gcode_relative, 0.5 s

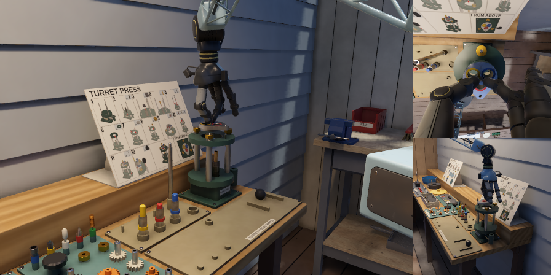R 915 25 275, 3 -9 -100, 39 -92 9, 6, tips 0 -18 174, 30 103 174, 0 11 175, -30 95 176. Camera -99 604 488, 85 -47 -24, -48 -88 2

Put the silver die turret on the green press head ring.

G91 G1 X0.5 Y-1.2 Z-26.8 A0.3 B0.4 C-0.5 S0.0
